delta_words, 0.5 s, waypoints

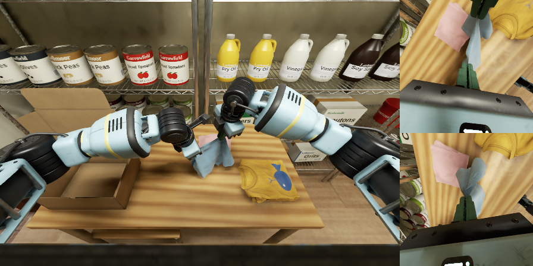R 81 413 411, -12 97 21, 41 24 -88, 2. L -15 443 372, 26 89 37, 41 25 -88, 2. Base. Head 0 44. Camera 1438, 0 69 72, 100 0 0

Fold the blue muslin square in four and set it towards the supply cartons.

R right 23 down 12 near 5 tipnear 7 ccw 14 tipleft 1 open 2 L right 30 up 5 near 28 tipnear 7 ccw 14 tipleft 1 open 1 E500500
